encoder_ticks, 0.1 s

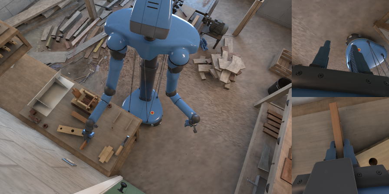R joints 15 26 58 -1 -49 1, 688 -378 861, 55 -15 -82, -27 -96 0, 18. L joints 50 2 98 0 -101 144, 320 501 866, 1 0 -100, 24 -97 0, 45. Torso joints 762. Base. Camera 811 118 2443, -39 -5 -92, -24 97 5
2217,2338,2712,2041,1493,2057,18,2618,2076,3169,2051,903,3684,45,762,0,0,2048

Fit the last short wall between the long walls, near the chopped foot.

2217,2337,2719,2041,1487,2057,0,2618,2076,3169,2051,903,3684,45,762,0,0,2048
